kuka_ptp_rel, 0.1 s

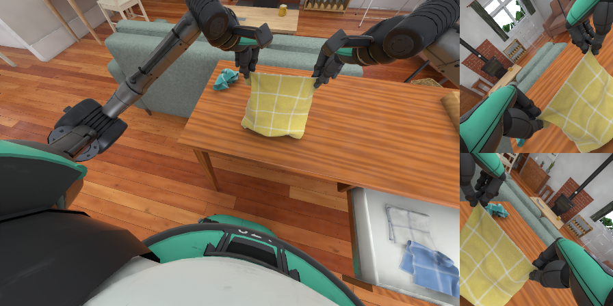R joints 69 47 -56 113 50 -72 37, 553 -109 988, 13 5 -99, 93 35 14, 0, tips 14 42 125, 20 52 126, 4 50 126, -12 46 122, -28 49 109. L joints 57 35 -42 112 41 -82 31, 551 85 988, 13 -5 -99, -92 35 -14, 0, tips 13 -40 125, 21 -51 126, 4 -48 126, -12 -47 121, -27 -49 109. Torso joints 241. Base. Head 15 54. Camera 123 19 1275, 46 15 -87, 26 -97 -3

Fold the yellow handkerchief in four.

; hold
